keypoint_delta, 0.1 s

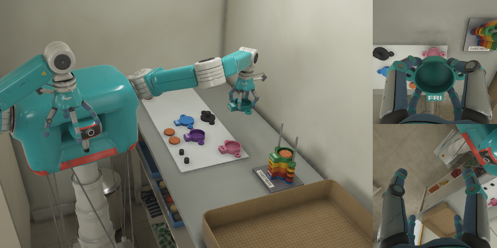R -322 612 944, 0 100 0, 88 0 47, 126, tips 0 -73 123, 72 0 123, 0 72 123, -72 0 123. L 243 820 1449, 0 100 0, 91 0 -42, 70, tips 0 40 123, 41 0 123, 0 -43 123, -42 0 123. Base. Camera 1925, 0 54 84, 100 0 0

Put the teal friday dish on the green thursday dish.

R500500500 L525483457486500505514500494t500480495i470500491m500530491r529500491 B500500500
